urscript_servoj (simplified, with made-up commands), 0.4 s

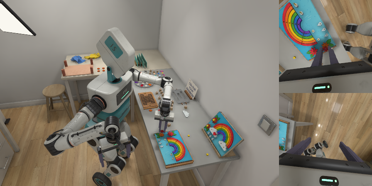R joints 140 83 -111 113 107 -114 72, 330 -420 232, 0 0 -100, -64 -77 0, 128. L joints 84 15 -81 92 -95 97 2, 444 17 79, 0 0 -100, -96 -27 0, 24. Torso joints 303. Base. Camera 667 -861 1064, -34 73 -59, 90 44 2
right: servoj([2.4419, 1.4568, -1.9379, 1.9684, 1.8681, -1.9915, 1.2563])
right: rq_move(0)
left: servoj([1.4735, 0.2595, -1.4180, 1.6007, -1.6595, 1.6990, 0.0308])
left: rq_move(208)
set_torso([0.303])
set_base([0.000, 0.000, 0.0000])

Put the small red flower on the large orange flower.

left: servoj([1.4535, 0.2480, -1.4351, 1.5917, -1.6809, 1.6777, 0.0412])
left: rq_move(254)
set_base([0.000, 0.000, -0.0003])
